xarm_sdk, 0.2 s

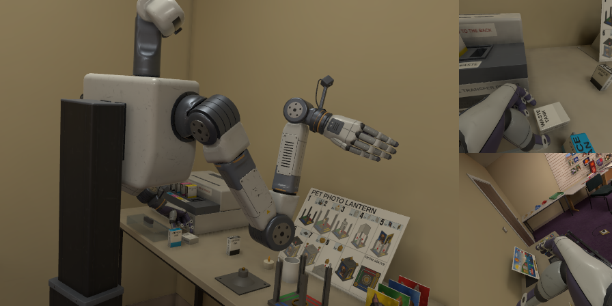R 368 -523 524, 66 -66 -36, -71 -71 0, 96, tips 15 -12 123, 21 106 124, 4 106 125, -13 107 122, -28 104 102. L 529 288 31, -6 -57 -82, -100 10 1, 42, tips 15 -7 125, 15 -85 125, 6 -44 74, -10 -40 66, -21 -39 60. Base. Camera -704 -888 632, 78 61 -15, 63 -78 7
right.set_servo_cartesian([367.7, -523.1, 523.8, -180.0, -68.8, -45.1])
right.set_gripper_position(850)
right.move_thumb(14.9, -12.0, 123.1)
right.move_index(21.1, 105.6, 124.2)
right.move_middle(3.9, 106.3, 125.3)
right.move_ring(-12.6, 106.7, 121.6)
right.move_little(-28.1, 104.4, 102.2)
left.set_servo_cartesian([529.0, 288.2, 31.1, 179.6, -35.0, -95.3])
left.set_gripper_position(370)
left.move_thumb(14.9, -7.4, 124.7)
left.move_index(15.4, -84.7, 125.3)
left.move_middle(6.3, -43.7, 74.3)
left.move_ring(-10.2, -40.1, 66.2)
left.move_little(-21.5, -39.1, 60.0)
base.move(0.0, 0.0, 0.0)

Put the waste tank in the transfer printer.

right.set_servo_cartesian([368.0, -523.3, 524.0, -180.0, -68.8, -45.1])
left.set_servo_cartesian([528.6, 284.5, 23.2, 179.7, -34.9, -95.3])
left.set_gripper_position(335)
left.move_thumb(14.9, -9.8, 124.7)
left.move_index(15.4, -79.8, 125.3)
left.move_middle(6.3, -43.6, 74.6)
left.move_ring(-9.8, -40.1, 66.1)
left.move_little(-21.2, -39.1, 60.2)
